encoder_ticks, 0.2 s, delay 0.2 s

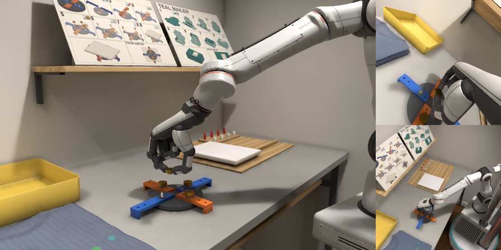R joints -59 12 106 -48 44 50, 429 488 77, 0 -2 -100, 93 37 -1, 8, tips 25 45 153, 25 85 156, 9 64 89, -14 61 79, -31 59 72. Torso joints 368. Base. Camera -263 913 358, 81 -56 -18, -57 -82 0
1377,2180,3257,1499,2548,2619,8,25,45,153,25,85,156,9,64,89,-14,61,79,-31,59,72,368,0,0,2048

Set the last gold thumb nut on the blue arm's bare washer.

1347,2227,3253,1485,2489,2673,0,25,53,151,26,78,153,9,64,89,-14,61,79,-31,59,72,368,0,0,2048
